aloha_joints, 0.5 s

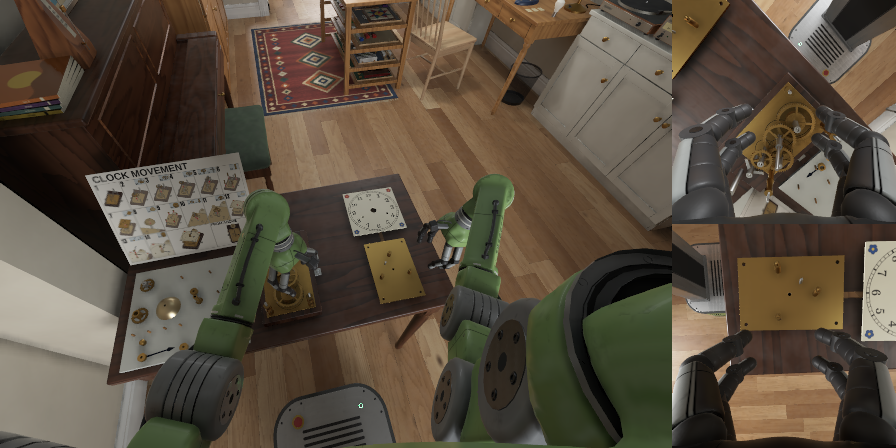R joints 35 -3 51 48 68 -137 21, 447 -374 116, 0 33 -94, 100 -2 -1, 69, tips 18 -43 147, 18 42 147, -18 42 147, -18 -42 146. L joints -22 -21 82 37 55 -128 22, 433 11 162, -12 -12 -99, -68 73 -1, 70, tips 18 43 146, 18 -44 146, -18 -43 147, -18 43 147. Torso joints 802. Base. Camera 104 -17 858, 55 -12 -82, -21 -98 0
[-0.386, -0.367, 1.433, 0.652, 0.958, -2.230, 0.388, 0.56, 0.018, 0.043, 0.146, 0.018, -0.044, 0.146, -0.018, -0.043, 0.147, -0.018, 0.043, 0.147, 0.615, -0.058, 0.898, 0.846, 1.186, -2.385, 0.360, 0.55, 0.018, -0.043, 0.147, 0.018, 0.042, 0.147, -0.018, 0.042, 0.147, -0.018, -0.042, 0.146, 0.802, 0.000, 0.000, 0.000]

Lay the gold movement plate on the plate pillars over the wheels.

[-0.489, -0.108, 1.208, 0.478, 0.962, -1.866, 0.670, 0.56, 0.018, 0.044, 0.146, 0.018, -0.044, 0.146, -0.018, -0.043, 0.147, -0.018, 0.043, 0.147, 0.644, 0.052, 0.754, 0.752, 1.206, -2.287, 0.252, 0.55, 0.018, -0.043, 0.146, 0.018, 0.043, 0.147, -0.018, 0.043, 0.147, -0.018, -0.043, 0.146, 0.802, 0.000, 0.000, 0.000]
